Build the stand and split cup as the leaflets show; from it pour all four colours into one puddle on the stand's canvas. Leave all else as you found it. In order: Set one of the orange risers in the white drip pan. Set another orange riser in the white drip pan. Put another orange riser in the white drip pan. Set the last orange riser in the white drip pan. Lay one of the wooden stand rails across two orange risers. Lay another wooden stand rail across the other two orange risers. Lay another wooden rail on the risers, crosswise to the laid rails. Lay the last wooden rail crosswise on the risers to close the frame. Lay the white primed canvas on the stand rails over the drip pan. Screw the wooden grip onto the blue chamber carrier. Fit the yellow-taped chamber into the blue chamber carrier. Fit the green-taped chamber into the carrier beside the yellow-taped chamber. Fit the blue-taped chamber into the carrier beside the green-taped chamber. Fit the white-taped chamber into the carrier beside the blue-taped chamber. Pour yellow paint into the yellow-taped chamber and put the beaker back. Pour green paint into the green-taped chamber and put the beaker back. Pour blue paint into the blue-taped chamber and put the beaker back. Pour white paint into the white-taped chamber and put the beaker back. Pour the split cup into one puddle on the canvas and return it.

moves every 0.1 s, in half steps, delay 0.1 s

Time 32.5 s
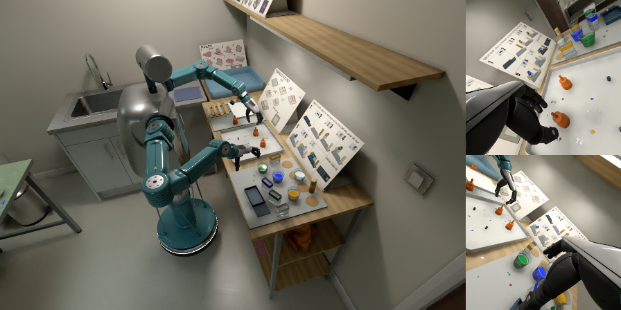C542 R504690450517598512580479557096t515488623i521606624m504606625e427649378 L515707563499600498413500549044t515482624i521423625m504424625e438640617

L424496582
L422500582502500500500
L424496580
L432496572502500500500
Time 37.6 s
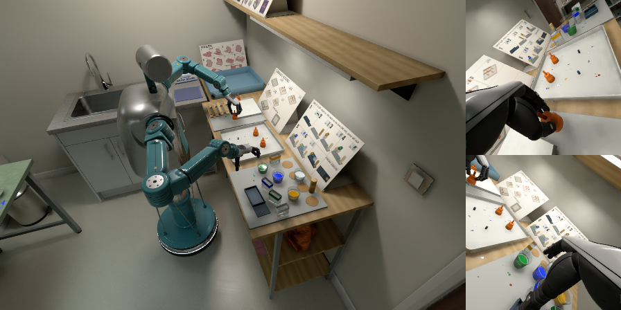C542 R504690450517598512580479557096t515488623i521606624m504606625e428649378 L489706590500600500413500549020t516472624i521437625m504437625e409639638

L517472418
L519490400e567478463
L521500390
L521500390t500485496
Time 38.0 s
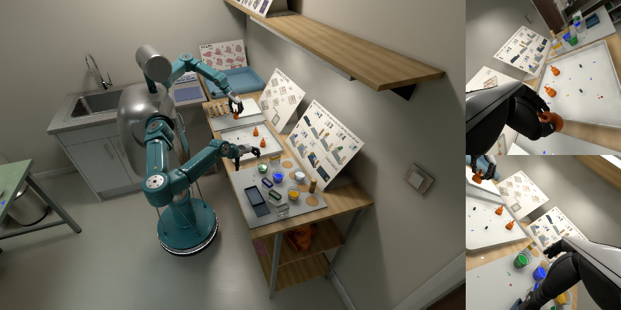C542 R504690450517598512580479557096t515488623i521606624m504606625e428649378 L492700573500600500413499549020t516472624i521437625m504437625e421635631

L520502392
L520498392
L518500391e569498431
L518500391e564496427
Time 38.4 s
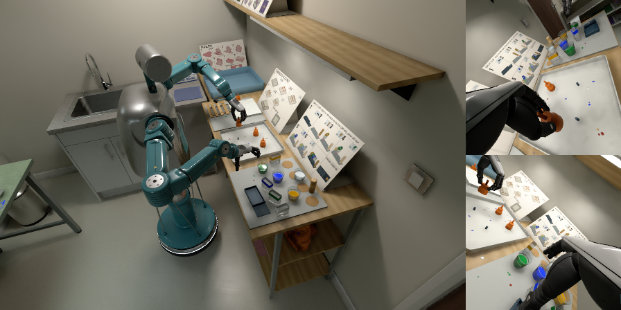C542 R504690450517598512580479557096t515488623i521606624m504606625e428649378 L497701550499600500413499549020t516472624i521437625m504437625e436635618

L520504394e562500419
L519510398
L516518411
L513526429t499483495i500510497m501508497
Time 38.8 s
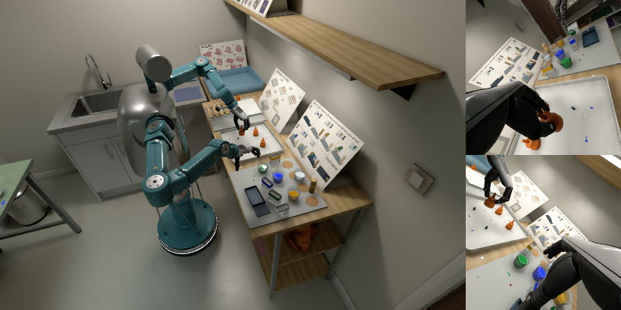C542 R504690450517598512580479557096t515488623i521606624m504606625e428649378 L500702528499600500413499549020t516472624i521437625m504437625e448636602

L510522451t499485496i500508497m501507497
L506516469
L503508484
hold
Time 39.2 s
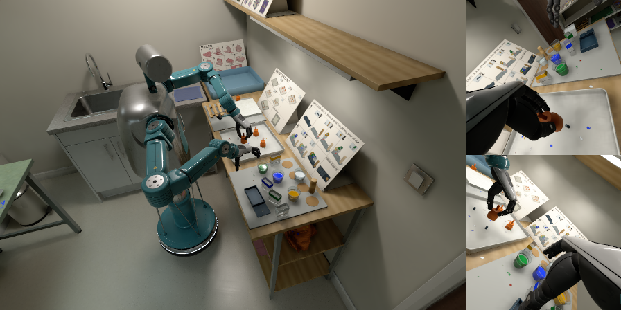C542 R504690450517598512580479557096t515488623i521606624m504606625e428649378 L502706519499600500413499549020t515472624i521437625m504437625e451639595

hold
hold
hold
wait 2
L500518500502500500500
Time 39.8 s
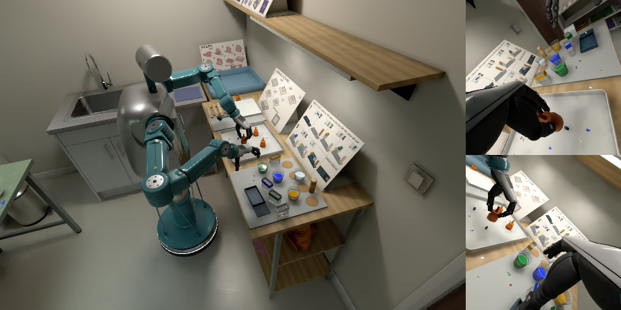C542 R504690450517598512580479557096t515488623i521606624m504606625e427649378 L502706518500600500413500549020t515472624i521437625m505437625e451640595

L500534500504500501500
L500542500504500501500e507516485
L500536500
L500528498502500498500
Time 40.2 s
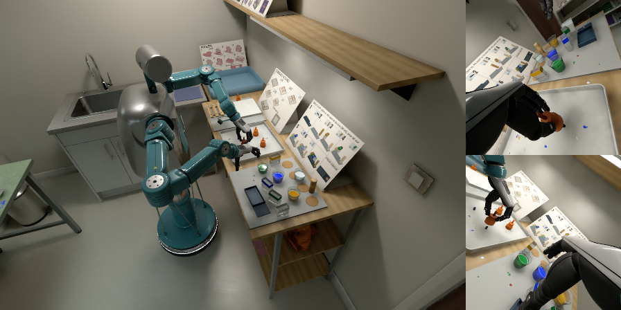C542 R504690450517598512580479557096t515488623i521606624m504606625e428650378 L502714518499600502413498549020t515472624i521437625m505437625e452643593

L500522500
L500520500
L500520500
L500522500
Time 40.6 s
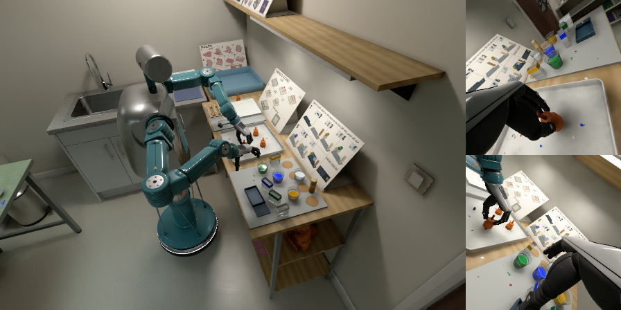C542 R504690450517598512580479557096t515488623i521606624m504606625e427650378 L502718518500600503413498549020t515472624i521437625m505437625e452646592

L500520500
hold
L500504500
hold
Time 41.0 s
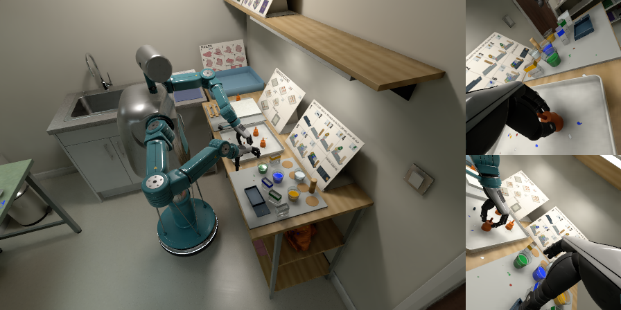C542 R504690450517598512580479557096t515488623i521606624m504606625e427650378 L502721518500600503413498549020t515472624i521437625m505437625e452648592

Lt501485496m500508497
hold
L500500500t500492498i500503499m500504498
L500502500t499500500i500501500m501500500
Lt500501500i500499500m500499500
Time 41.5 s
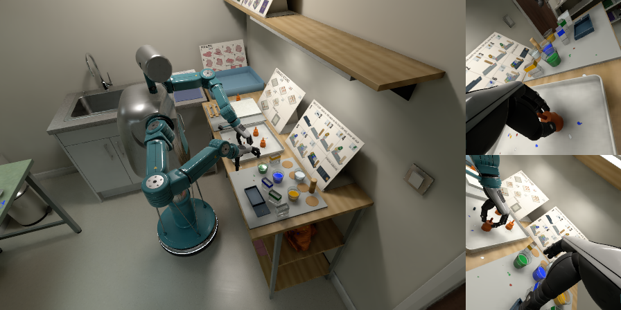C542 R504690450517598512580479557096t515488623i521606624m504606625e428650378 L502721518500600503413498549021t516473624i522436625m504437625e452648592

Lt500501500i500498500m500498500
L500500500t500501500i500498500m500498500
Lt500502500i500497500m500497500
Lt500507500i500493500m500492500
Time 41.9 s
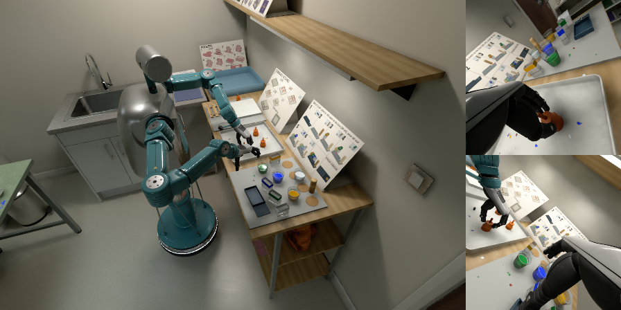C542 R504690450517598512580479557096t515488623i521606624m504606625e428650378 L502721518500600503413498549026t515475625i522434625m504434626e452648592

Lt500505500
hold
L500490500i500497501m500497500
L500472500t500503500i499496501m500496500
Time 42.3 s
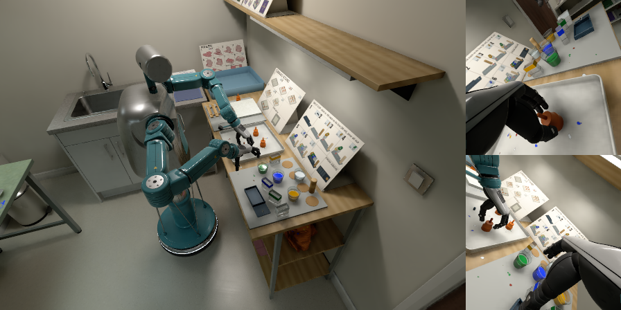C542 R504690450517598512580479557096t515488623i521606624m504606625e428650378 L502721518500600503413498549038t515480625i522427625m504427626e452648592

L499450504
L498436512i500498500e493450515
L499438533500496502500e486452530
L497462565500490502500e475470554
